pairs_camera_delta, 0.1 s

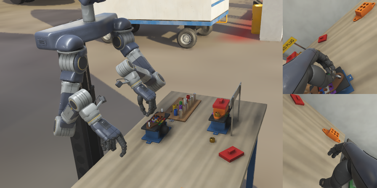R -109 221 1166, 7 91 40, 88 13 -45, 69, tips 15 5 125, 24 88 126, 6 89 126, -10 40 66, -21 39 60. L 27 90 1419, 6 91 40, -87 -15 48, 5, tips 15 -35 124, 23 -56 125, 6 -55 125, -10 -42 56, -22 -42 51. Base. Camera 1668, -7 -91 -40

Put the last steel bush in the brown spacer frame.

R: position x=+0 y=+0 z=+0 rotation rx=-0.1 ry=+0.0 rz=+0.0 grip=+1 thumb thumb_x=+0 thumb_y=+0 thumb_z=+0 index index_x=+0 index_y=+0 index_z=+0 middle middle_x=+0 middle_y=+0 middle_z=+0 ring ring_x=+0 ring_y=+0 ring_z=+0 little little_x=+0 little_y=+0 little_z=+0 | L: position x=+8 y=+17 z=+14 rotation rx=+0.0 ry=-1.4 rz=-0.6 grip=-5 thumb thumb_x=+1 thumb_y=-8 thumb_z=-3 index index_x=-1 index_y=+4 index_z=-1 middle middle_x=+0 middle_y=+4 middle_z=-2 ring ring_x=+0 ring_y=+0 ring_z=+0 little little_x=+1 little_y=+0 little_z=+0 | base forward=+0 left=+0 turn_left=+0.0
